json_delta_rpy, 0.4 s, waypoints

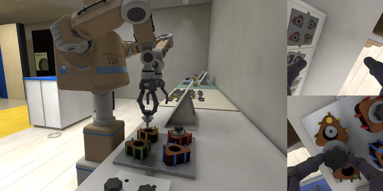R 297 -124 158, 0 -1 -100, 89 -46 0, 33, tips 0 -24 145, 0 25 146. L 277 185 136, 0 0 -100, -92 -40 0, 102, tips 0 60 146, 0 -59 147. Base. Camera 484 -810 352, -28 94 -17, 96 29 0

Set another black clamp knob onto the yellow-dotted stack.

{"right": {"position": {"x": -1.7, "y": 30.5, "z": -43.2}, "rotation": {"roll": 0.6, "pitch": -0.2, "yaw": 15.0}, "grip": 0.14, "thumb": {"thumb_x": 0.0, "thumb_y": 22.6, "thumb_z": -8.9}, "index": {"index_x": 0.0, "index_y": -32.9, "index_z": -14.0}}, "left": {"position": {"x": 0.1, "y": 0.0, "z": 0.0}, "thumb": {"thumb_x": 0.0, "thumb_y": 0.5, "thumb_z": 0.0}, "index": {"index_x": 0.0, "index_y": -0.8, "index_z": -0.1}}}
